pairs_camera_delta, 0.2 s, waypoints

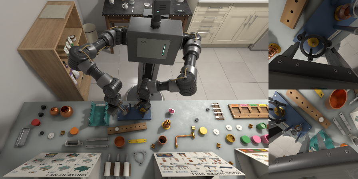R -121 158 954, -1 54 84, -49 73 -48, 25. L 70 140 1102, 0 54 84, -51 -72 46, 92. Base. Camera 1090, 1 -54 -84

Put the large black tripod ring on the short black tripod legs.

R: position x=+0 y=+0 z=+0 | L: position x=+0 y=+0 z=+0 grip=+9 | base forward=+0 left=+0 turn_left=+0.0
